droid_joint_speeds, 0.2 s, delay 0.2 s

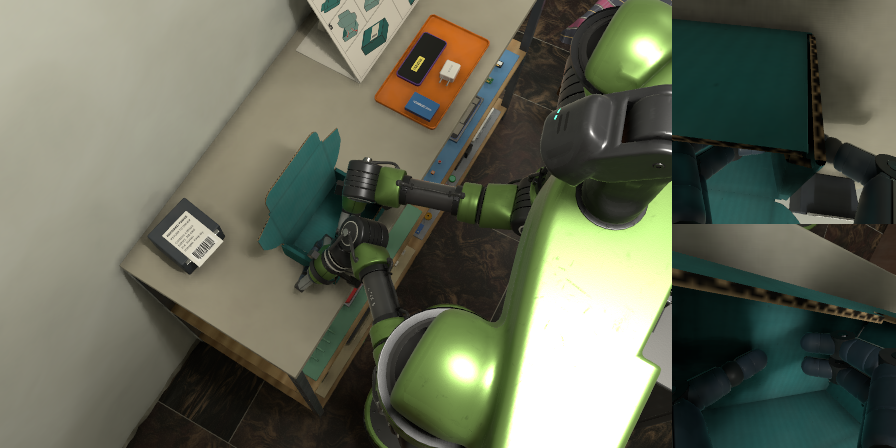R joints -16 -6 90 -19 -74 -88, 435 -99 812, 3 40 -92, -38 85 36, 27, tips 0 -22 129, 12 21 130, -12 21 131. L joints -44 0 79 -43 -90 -32, 454 16 816, 47 -8 -88, 4 100 -7, 21, tips 0 18 127, 12 -22 129, -12 -18 129. Torso joints 748. Base. Camera 83 360 2325, 23 -28 -93, -84 -54 -5

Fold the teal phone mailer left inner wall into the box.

[0.00, 0.00, 0.00, 0.00, 0.00, 0.00, 0.69, 0.000, 0.000, 0.000, 0.000, 0.000, 0.000, 0.000, 0.000, 0.000, 0.00, 0.00, 0.00, 0.00, 0.00, 0.00, 0.81, 0.000, -0.011, 0.001, 0.000, 0.000, 0.002, 0.000, 0.011, 0.001, 0.000, 0.000, 0.000, 0.00]
